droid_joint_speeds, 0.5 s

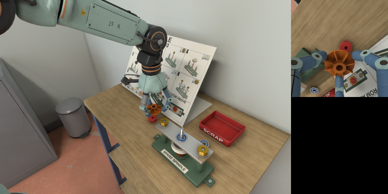R joints 4 16 93 1 61 -19, 481 -34 83, -1 0 -100, 97 26 -1, 54, tips 0 -35 147, 30 17 147, -31 17 147. Torso joints 173. Base. Camera 183 -404 486, 47 65 -59, 77 -63 -9

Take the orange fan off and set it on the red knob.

[-0.07, 0.13, 0.07, -0.02, -0.19, 0.51, 0.72, 0.000, 0.000, 0.000, 0.000, 0.000, 0.000, 0.000, 0.000, 0.000, 0.000, 0.000, 0.000, 0.000]
